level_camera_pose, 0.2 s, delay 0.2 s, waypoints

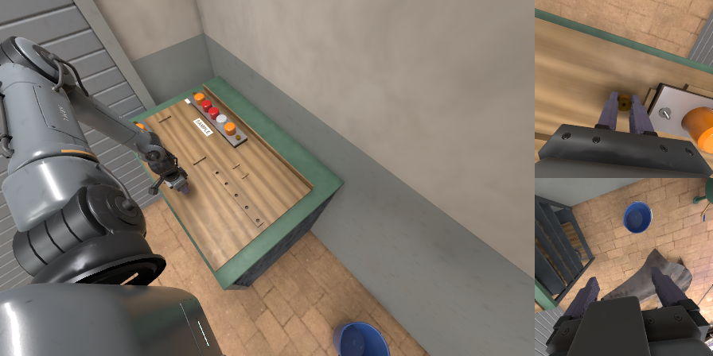R 358 564 -228, 0 100 0, 57 0 -82, 94. L -365 793 385, 0 100 0, -72 0 69, 23. Base. Head 55 61. Camera 831, 0 87 48, 100 0 0
R589641193500600500557500418094 L409698346500600500428500569023 B500500500 E500500

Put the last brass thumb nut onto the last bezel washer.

L409701346500600500428500569018
